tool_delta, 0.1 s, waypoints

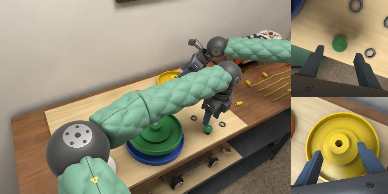R 195 593 845, -57 79 22, 36 0 93, 62. L 268 599 546, 0 100 0, 78 0 62, 54. Camera 686, 2 67 74, 100 -3 0

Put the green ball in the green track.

R499501500500500500500 L500502506500501500500
